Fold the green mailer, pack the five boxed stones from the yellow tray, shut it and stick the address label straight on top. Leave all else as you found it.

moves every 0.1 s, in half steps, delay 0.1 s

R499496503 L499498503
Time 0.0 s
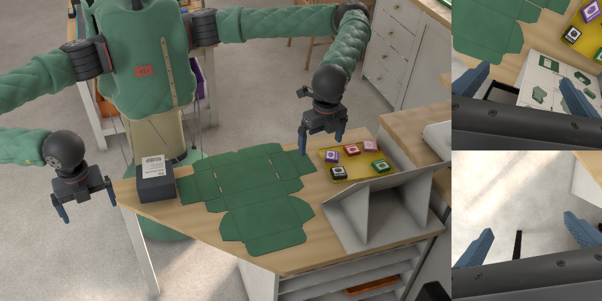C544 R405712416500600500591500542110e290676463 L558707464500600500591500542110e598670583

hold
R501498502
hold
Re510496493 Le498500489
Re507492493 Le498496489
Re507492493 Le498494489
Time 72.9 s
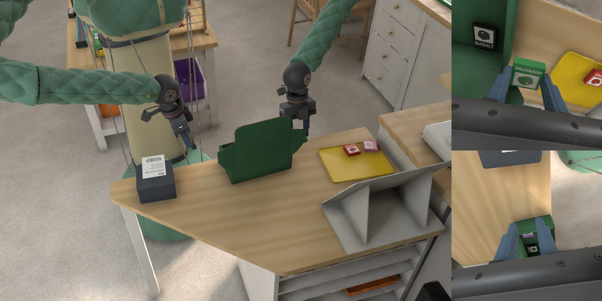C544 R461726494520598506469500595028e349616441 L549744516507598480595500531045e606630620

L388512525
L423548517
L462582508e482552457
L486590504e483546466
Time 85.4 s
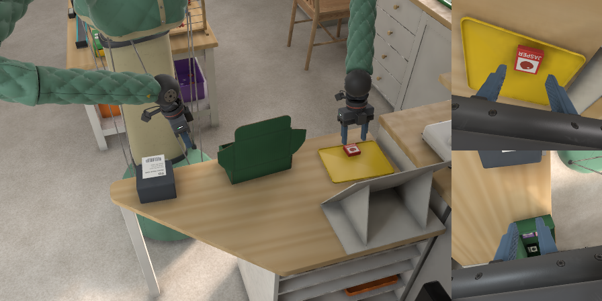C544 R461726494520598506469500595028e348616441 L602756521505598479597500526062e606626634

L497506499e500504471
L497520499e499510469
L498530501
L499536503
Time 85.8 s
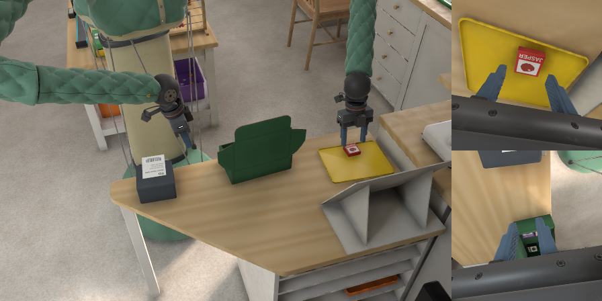C544 R461726494520598506469500595028e348616441 L602759521505598479597500526062e606626632

L498530501
L497522502
L497510502
hold
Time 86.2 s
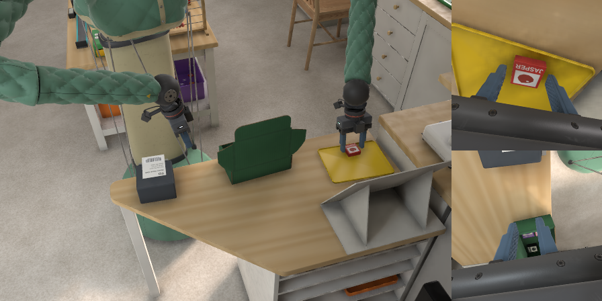C544 R461726494520598506469500595028e349616441 L602766521505598480597500526062e606630630

hold
L498496501500500500477
hold
hold
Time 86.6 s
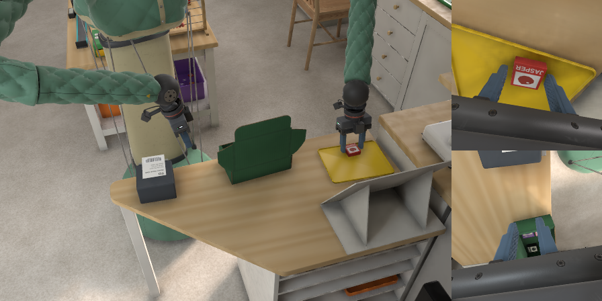C544 R461726494520598506469500595028e348616441 L602766521505598480597500526048e606630629

hold
hold
L498496501500500500492
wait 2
L497480502
L494460502
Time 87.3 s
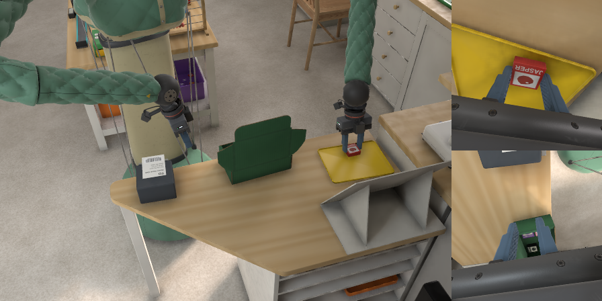C544 R461726494520598506469500595028e348616441 L602766521505598480597501526045e606630629

L484428501
L466410503502504499500e505468518
L441414512502516499500
L417434523504532499500
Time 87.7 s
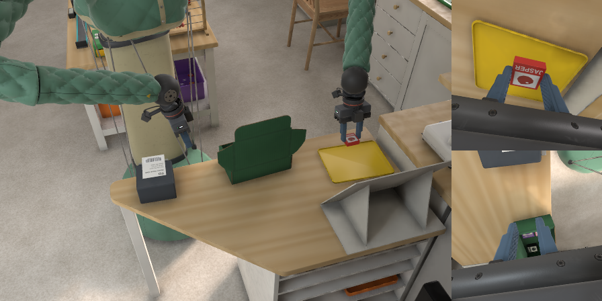C544 R461726494520598506469500595028e348616441 L598751521505598479597500524045e607625635

L400456537506548498500
L385470544507558500500
L376478545506562501500e501494497
L372480538506564501500
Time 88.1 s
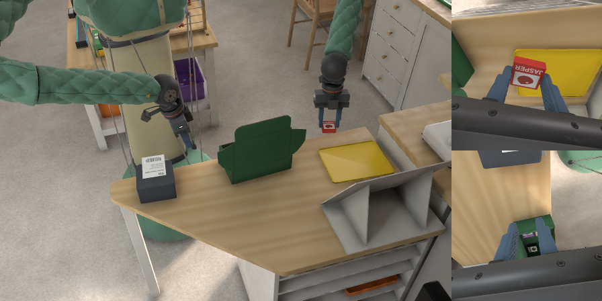C544 R461726494520598506470500595028e348616441 L577743529499598483599499489045e607621641

L368484517504568502500
L367492493504568502500
L372498469501566502500e503518398
L377502451499564503500
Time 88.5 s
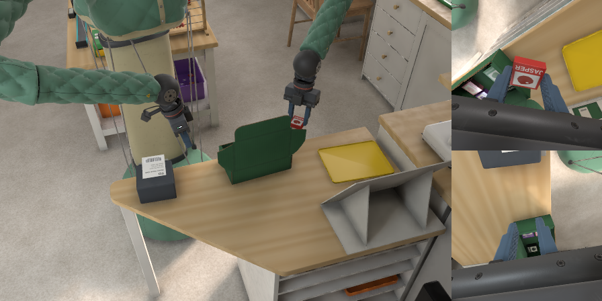C544 R461726494520598506470500595028e348616441 L550741531491599487583500445045e607622635

L378502441498566504500
L380504444496564505500e484526369
L391508449496560505500e481520376
L405520457496554505500e475526385
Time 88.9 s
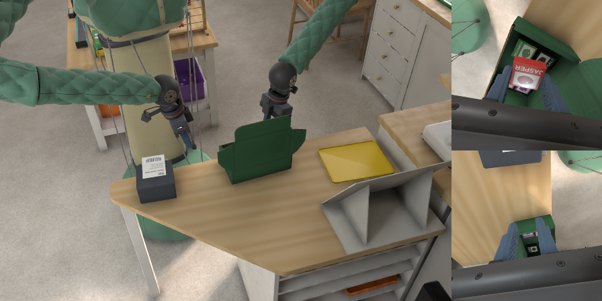C544 R461726494520598506469500595028e349616441 L529742520484598491554501416045e606626611

L434554469498534504500e474540409
L466586484e476550437
L488590496498502501500
L497572502
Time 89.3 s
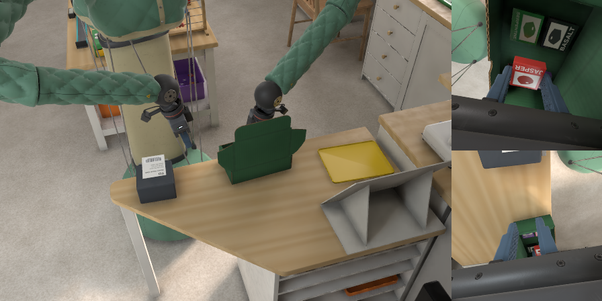C544 R461726494520598506469500595028e349616441 L514755513480598495530501405045e601633593

L499552503
L499534503499498498510
L497516499499500498508
L497504499500500500500
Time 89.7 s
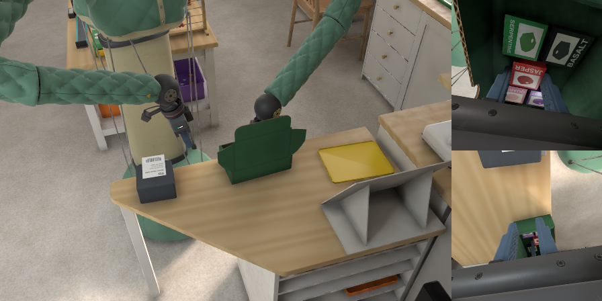C544 R461726494520598506469500595028e349616441 L514766513480598494530500405046e599640591

hold
hold
hold
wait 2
R500498500502500496504 L498480504
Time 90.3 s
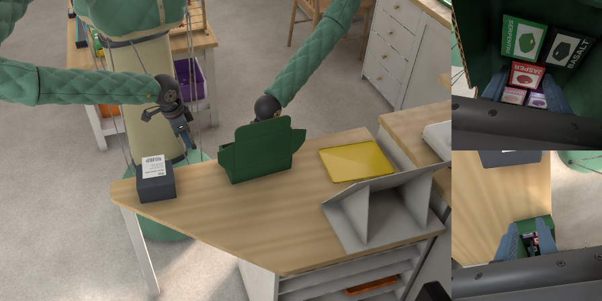C544 R461726494520598506469500595028e349616441 L514766513480598494530500405053e598641591

R505500497504500495500 L496460505
R507500496503500493500 L496426505e512462507
R510498493502500492500 L499402510e518446517
R513500491504500488500 L524396515498500501500
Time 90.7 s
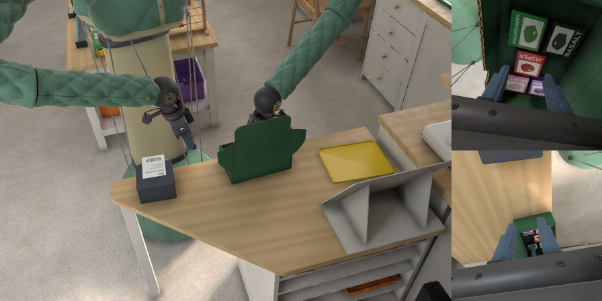C544 R463727493523597508469500595032e348617441 L514756514480598493530500405053e600637593

R518502488506500484500 L552410526501500504479
R523502485506500480500 L585432535500500507500
R528502484506500480500 L605452541498500508500
R530502483507500478500e486520504 L617460544497500509500e513462608
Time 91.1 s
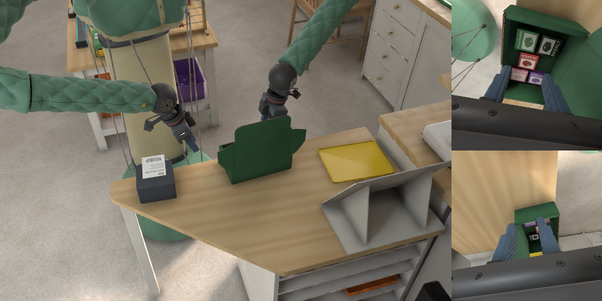C544 R467727490534593512469499595032e343621442 L527740519476597493530500405038e606625608

R530502480509500477500e486518504 L622458537498500511500e509462602
R527504480508502476500e487522506 L620456515499500510500
R524504482507502478500e492524505 L612454489499500510500
R524502482506500480500 L594452453498500511500
